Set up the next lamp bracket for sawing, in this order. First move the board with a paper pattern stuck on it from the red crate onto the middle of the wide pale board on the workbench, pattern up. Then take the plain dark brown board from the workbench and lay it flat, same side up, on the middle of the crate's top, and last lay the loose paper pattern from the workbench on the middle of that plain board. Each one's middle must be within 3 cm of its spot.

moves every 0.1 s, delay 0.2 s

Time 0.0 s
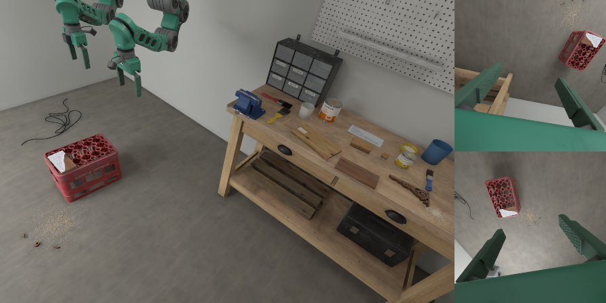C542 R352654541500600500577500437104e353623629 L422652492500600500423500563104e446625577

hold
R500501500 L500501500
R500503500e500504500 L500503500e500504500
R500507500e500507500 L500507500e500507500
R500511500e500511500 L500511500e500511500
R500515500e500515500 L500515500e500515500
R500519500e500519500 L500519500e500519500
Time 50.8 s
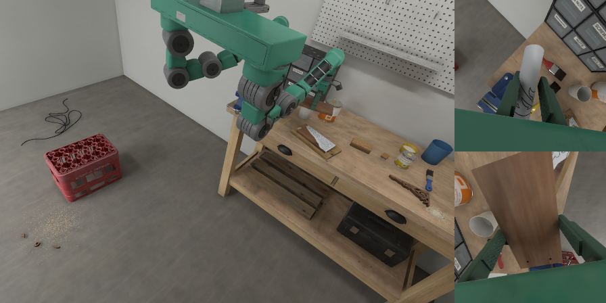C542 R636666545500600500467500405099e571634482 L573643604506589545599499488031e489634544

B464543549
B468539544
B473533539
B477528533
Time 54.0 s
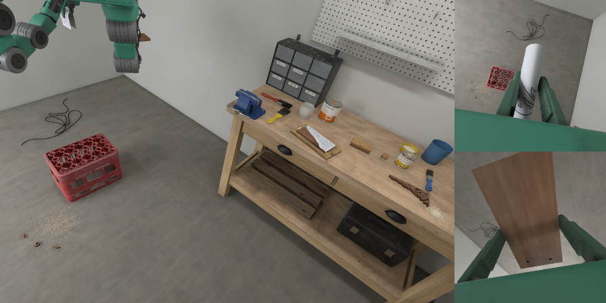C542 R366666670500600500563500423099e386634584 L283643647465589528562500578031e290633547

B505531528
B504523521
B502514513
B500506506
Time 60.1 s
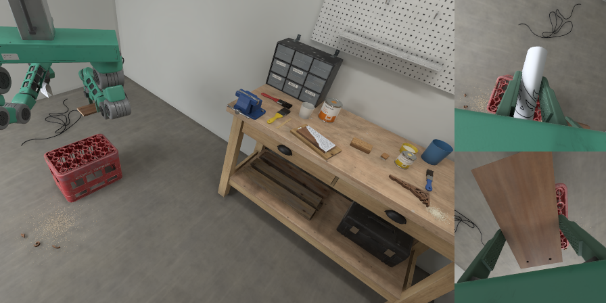C542 R311787628500600500571500430099e371728556 L243750620464589528561500579031e271720512

R481548468 L492538486500503501500
R481548468 L492538486500503500500
R481548467 L491539486500503500500
R482549467 L491538486
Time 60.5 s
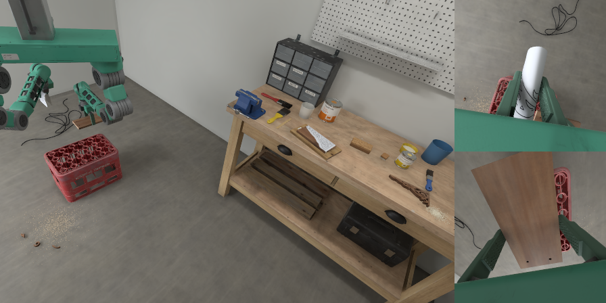C542 R304806616501600500571500429099e372733552 L240765614465589529564500577031e271725503

R481548468 L492538486500502500500
R482548469 L492538486500502500500
R483547471 L492538486500503500500
R484548473 L491538486501503500500
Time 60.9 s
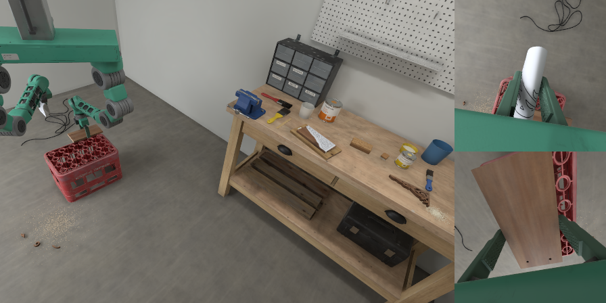C542 R296828601501600500571500429099e371737550 L237782608466589530567500575031e272727496

R487547479 L492537487501503500500
R491545485 L492538486500502500500
R495537493 L492536487500502500500
R498528499500500500510 L493533489500502500500
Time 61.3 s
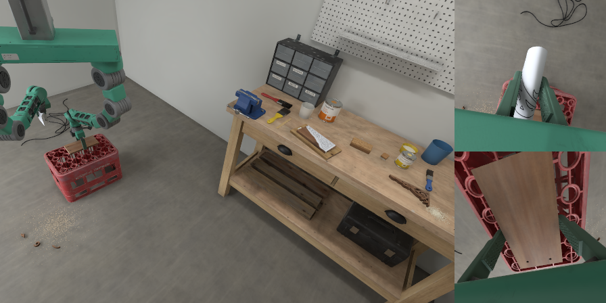C542 R292847593500600500571500429099e366740552 L233797602467589531569500572031e273730491

R499519501 L494525491
R500514501 L496517494500501500500
R500508501 L498508497
Le501508496
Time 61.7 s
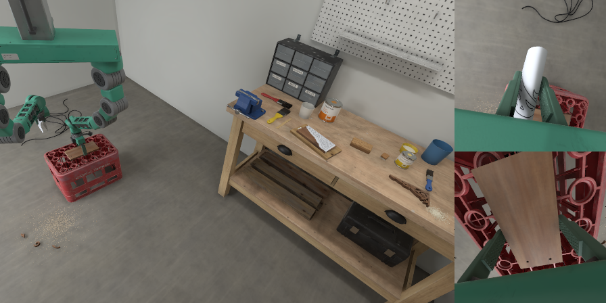C542 R291854593500600500571500429104e361740554 L231805599468589532570500571031e274731489

Re500499500 Le501508498
hold
L500500500
hold
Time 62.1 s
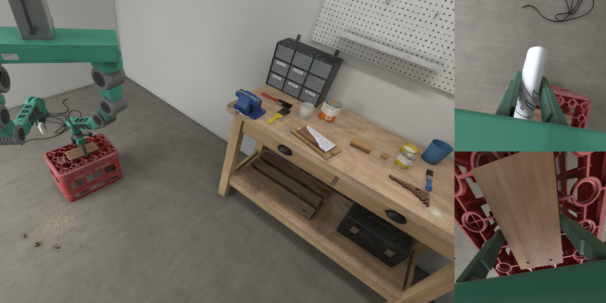C542 R291855593500600500571500429104e360740555 L231806599468589532571500571031e275733488

hold
R500492500
R501482500
R503470503
R508465507 L503501500
R517465518 L514505499
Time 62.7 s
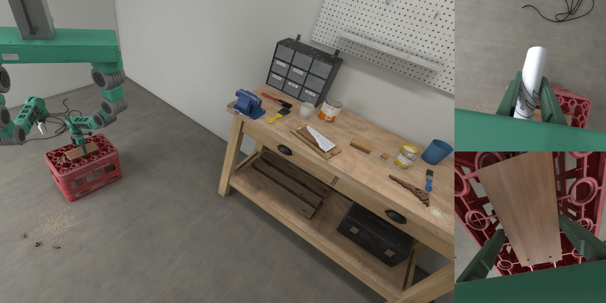C542 R292849593500600500571500429104e364740553 L231806599468589532571500571031e275733488

R526470528 L528510499
R533474534 L543516497
R534476536 L553520496
R534478536 L557522495
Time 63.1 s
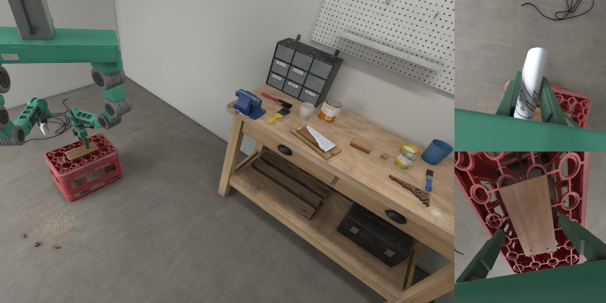C542 R298837601500600500571500429104e371739550 L238809599468589532571500571031e273733487

R533478535500500500500 L557522495
R532478535 L557521496
R531478534 L558522495
R526482528 L558521496
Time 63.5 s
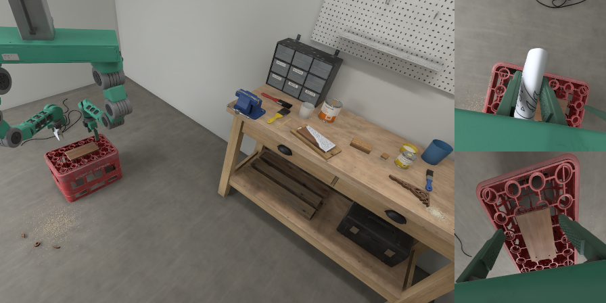C542 R313827617500600500571500429104e375738550 L263818597468589532570500571031e270734487

R519488519 L555521496
R510494510 L545517496
L533512497
L518507498
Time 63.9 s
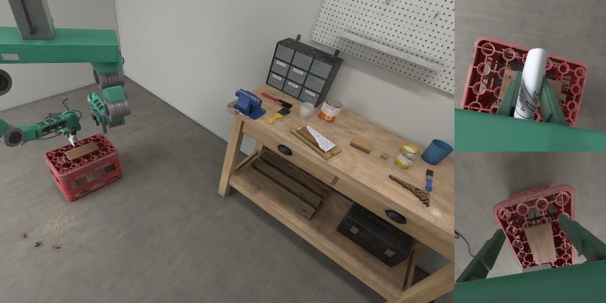C542 R321822625500600500571500429104e376737551 L283825596467589532571500571031e269736494

hold
hold
hold
hold
